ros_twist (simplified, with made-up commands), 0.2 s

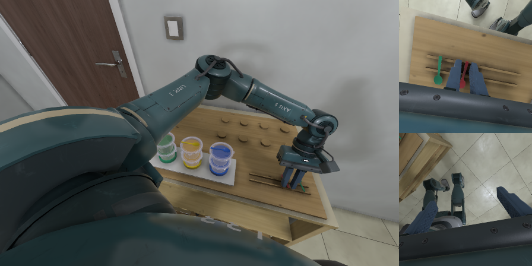R 281 -265 337, 0 0 -100, 0 -100 0, 110. L 448 13 36, -28 -15 -95, -50 87 0, 16. Base. Head 45 43. Camera 88 59 466, 52 52 -68, 71 -71 0

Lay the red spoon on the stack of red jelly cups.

right_twist: {linear: {x: 0.000, y: 0.000, z: 0.000}, angular: {x: 0.00, y: 0.00, z: 0.00}}
right_gripper: {position: 0.110}
left_twist: {linear: {x: -0.001, y: 0.000, z: -0.002}, angular: {x: 0.00, y: 0.00, z: 0.02}}
left_gripper: {position: 0.015}
cmd_vel: {linear: {x: 0.000, y: 0.000}, angular: {z: 0.00}}
head: {pan: 0.00, tilt: 0.00}
